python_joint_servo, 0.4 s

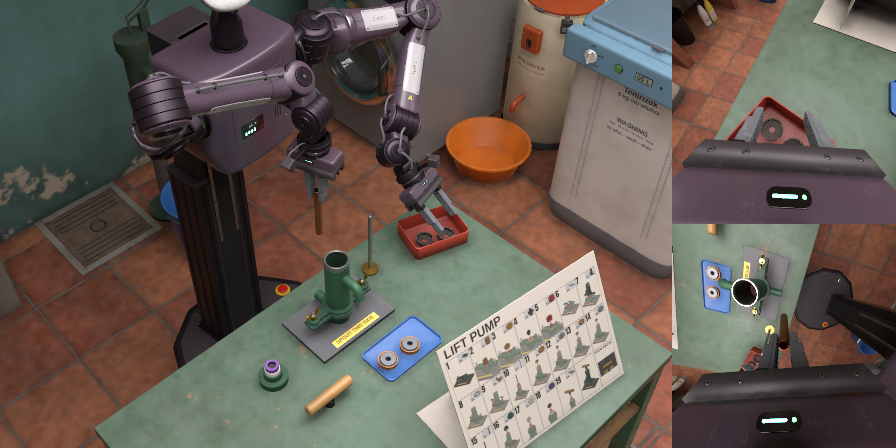R joints 141 24 -110 124 -65 39 -92, 345 -51 318, 0 -1 -100, -97 -23 0, 15. L joints 73 73 -114 127 -9 -59 -70, 469 258 84, 71 11 -69, 15 -99 0, 58. Torso joints 752. Base. Camera 1274 -976 1547, -48 51 -71, 74 67 -3
right.servo_j([2.461, 0.419, -1.919, 2.170, -1.134, 0.682, -1.613])
right.gripper.move(0.015)
left.servo_j([1.274, 1.267, -1.990, 2.219, -0.164, -1.022, -1.216])
left.gripper.move(0.058)
torso.move(0.752)
base.move(0.000, 0.000, 0.000)

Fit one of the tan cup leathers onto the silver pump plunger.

right.servo_j([2.463, 0.420, -1.917, 2.170, -1.136, 0.685, -1.612])
right.gripper.move(0.000)
left.servo_j([1.305, 1.152, -1.995, 2.148, -0.148, -0.847, -1.375])
